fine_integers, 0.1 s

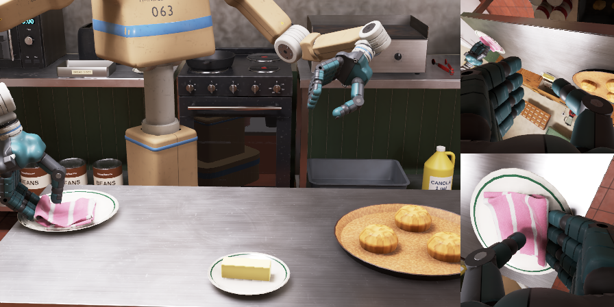R 310 -578 955, 17 24 -95, -54 -79 -30, 37, tips 0 -34 180, 43 29 183, 14 29 183, -14 29 183, -43 29 183. L 598 156 1121, 3 -81 -59, 79 38 -48, 51, tips 0 40 181, 43 -36 183, 14 -36 183, -14 -36 183, -43 -36 183. Camera 1706 -1188 1592, -70 62 -34, 67 75 -1
30984,-57753,95461,-27223,8441,-1346,3653,0,-3374,18016,4273,2859,18332,1424,2859,18332,-1425,2859,18332,-4273,2859,18332,59797,15579,112129,10693,22259,-11143,5088,0,4050,18082,4273,-3618,18339,1424,-3619,18339,-1424,-3618,18338,-4273,-3618,18338

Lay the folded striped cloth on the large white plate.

30772,-58090,95774,-27275,8453,-1332,5033,0,-3972,18009,4273,3615,18363,1424,3665,18363,-1424,3665,18363,-4273,3615,18363,59802,15578,112130,10691,22254,-11154,5062,0,4052,18067,4273,-3622,18375,1424,-3622,18375,-1424,-3710,18359,-4273,-3710,18359
